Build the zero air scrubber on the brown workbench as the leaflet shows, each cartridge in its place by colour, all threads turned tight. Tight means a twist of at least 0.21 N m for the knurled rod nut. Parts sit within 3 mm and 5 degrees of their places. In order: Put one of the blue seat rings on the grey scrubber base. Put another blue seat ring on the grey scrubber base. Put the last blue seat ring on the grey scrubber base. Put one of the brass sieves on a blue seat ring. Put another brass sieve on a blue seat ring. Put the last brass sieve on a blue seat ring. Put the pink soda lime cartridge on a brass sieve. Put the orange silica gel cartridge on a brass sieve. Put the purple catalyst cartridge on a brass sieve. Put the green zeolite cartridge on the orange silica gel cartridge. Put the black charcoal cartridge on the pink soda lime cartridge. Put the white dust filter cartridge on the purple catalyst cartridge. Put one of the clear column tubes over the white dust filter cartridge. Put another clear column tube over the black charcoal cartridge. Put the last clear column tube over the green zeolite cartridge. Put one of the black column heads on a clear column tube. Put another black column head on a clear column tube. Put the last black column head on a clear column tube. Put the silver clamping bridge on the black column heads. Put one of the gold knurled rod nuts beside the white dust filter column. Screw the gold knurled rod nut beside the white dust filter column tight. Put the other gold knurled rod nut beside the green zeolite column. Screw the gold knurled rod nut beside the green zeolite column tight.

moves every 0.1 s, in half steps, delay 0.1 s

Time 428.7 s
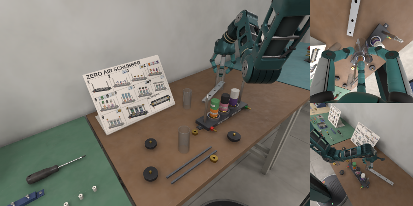C532 R580581444500600501560501420042t500470652i525514652m475515652e579554372

R552478465497520499500i487491494m513491494
R552504465498520501500i487491494m513491494
R543516469500518500500i487491495m513491495
R531516477500512500500i487491495m513491495
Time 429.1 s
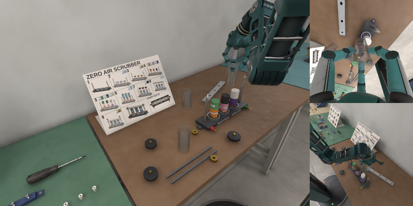C532 R591578436499600500547500412042t500470652i525514652m475515652e582555367

R516510487499506498500i487491495m513491495
Ri487491494m513491494
Ri487491494m513491494
Ri487491494m513491494
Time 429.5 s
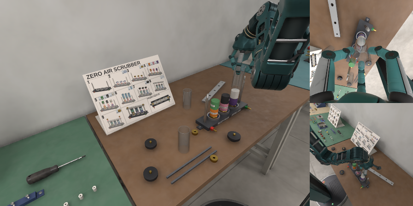C532 R594579434500600500543500410042t500470652i525514652m475515652e582556365

Ri487491494m513491495
Ri487491495m513491495
Ri487491495m513491495
Ri487491495m513491495
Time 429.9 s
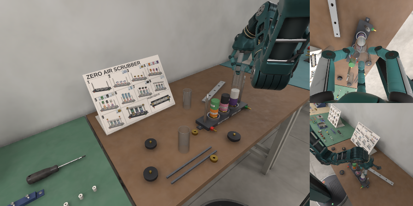C532 R594579434500600500543500410042t500470652i525514652m475515652e582556365

Ri487491494m513491494
Ri487491494m513491494
R502502499i487491494m513491494
R502510499i487491494m513491495
